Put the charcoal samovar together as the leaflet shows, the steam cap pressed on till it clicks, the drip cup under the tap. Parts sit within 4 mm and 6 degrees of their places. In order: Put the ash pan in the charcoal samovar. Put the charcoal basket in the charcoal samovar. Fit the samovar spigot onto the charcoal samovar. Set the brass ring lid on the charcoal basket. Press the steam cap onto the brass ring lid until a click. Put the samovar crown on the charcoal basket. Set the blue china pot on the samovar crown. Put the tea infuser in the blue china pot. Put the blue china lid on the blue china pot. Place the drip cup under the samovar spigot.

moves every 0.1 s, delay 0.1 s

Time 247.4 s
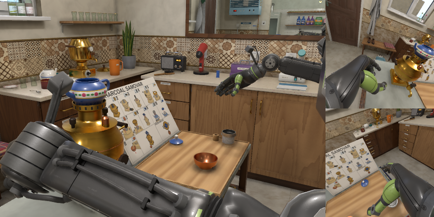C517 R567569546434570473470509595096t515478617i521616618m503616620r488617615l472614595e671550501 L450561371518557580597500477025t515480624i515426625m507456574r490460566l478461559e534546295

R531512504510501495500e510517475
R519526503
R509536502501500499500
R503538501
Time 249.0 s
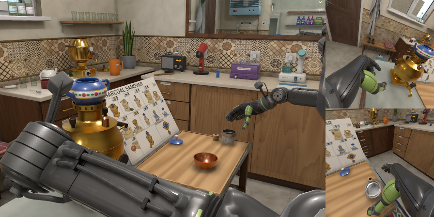C517 R579604548438576482472500596096t515478617i521616618m503616620r488617615l472614595e674564484 L451561371518557580597500477025t515480624i515426625m507456574r490460566l478461559e534546295

Rt500502502i498497502m500481501r499491503l500499501
Rt500506504i496494504m501451492r500457501l501479510
Rt501510505i495491505m502435467r501434480l505444506
Rt500508504i496492504m502453458r502439456l507430477
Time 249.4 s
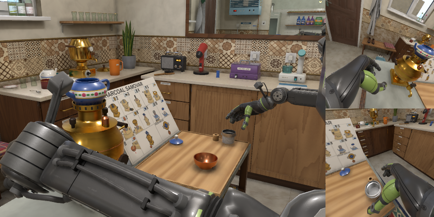C517 R579604548438576482472500596090t515483621i517611622m504565609r488572614l474587607e674564484 L451561371518557580597500477025t515480624i515426625m507456574r490460566l478461559e534546295

Rm502479468r502468457l505452455
Rm501495487r501491472l502482464
Rm500498494l500499483
Rm500499496r500500495l501500497
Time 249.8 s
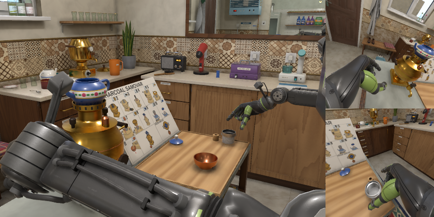C517 R579604548438576482472500596073t515487623i515606624m506544577r490540569l478538563e674564484 L451561371518557580597500477025t515480624i515426625m507456574r490460566l478461559e534546295

R499504499t501511502i500490502r500500497l501501497
R494510497t500509503i500492503m500500498l501500497
R492515496t500502501i500498501m500500499l500500498
R491517497t500503501i500497501l500500499
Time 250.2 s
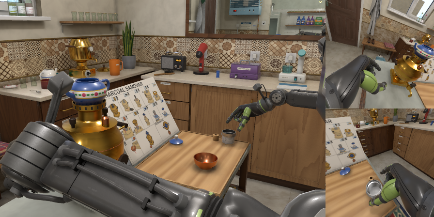C517 R576608547438576482472500596062t515495625i515599626m506544574r490540566l479539560e672567484 L451561371518557580597500477025t515480624i515426625m507456574r490460566l478461559e534546295

R493517497t500518502i500481502m500500498r500500498l500501498
R494515497t500502499i500499499m500500501r501500500l500501500
R496511498t500497498m500500501r500500501l500500501
Rt500493498
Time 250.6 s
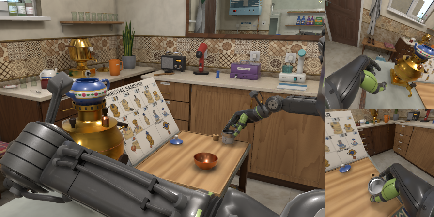C517 R574614546438576482472499596052t515500625i515590628m506543574r490540566l478539559e669570483 L450561371518557580597500477025t515480624i515426625m507456574r490460566l478461559e534546295

R500502500
Ri500505498
Ri500504498
Rt500510501i500499500m500500499r500500499l501500499
Rt501525500i501484501m500500497r500500497l501500497
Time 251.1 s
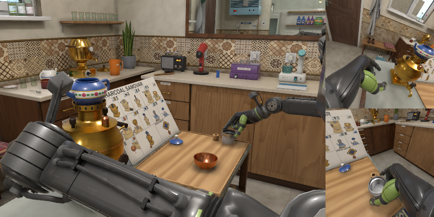C517 R573614546438576482472499596052t515500625i515592627m506544574r490540566l478539560e669570483 L450561371518557580597500477025t515480624i515426625m507456574r490460566l478461559e534546295

R500501499t500498500i500506498m500500501r501500500l501500500
Rr500500501l500500501
R500501499t499486499i499513496m500500502
Rt500495499i500508497
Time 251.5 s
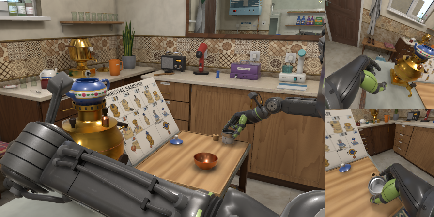C517 R573614546438576482472499596055t515499625i515594627m506543575r490540566l479539560e669570483 L450561371518557580597500477025t515480624i515426625m507456574r490460566l478461559e534546295

Ri500503498
Rt500504500i500499500m500500499
Rt500504500i500494500m500500499
Rt500512500i500487500m500501500
Rt500512500i500488500m500500501
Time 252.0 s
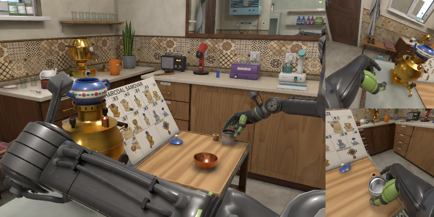C517 R573614546438576482472499596054t515501624i515594625m506543574r490540566l479539560e669570483 L450561371518557580597500477025t515480624i515426625m507456574r490460566l478461559e534546295

Rt500511500i500488500
Rt500505500i500498500
Rt500504500i500494500m500500499r500500499l500500499
Rt500507500i500492500m500500497r500500497l501500497
Rt501509499i501489499
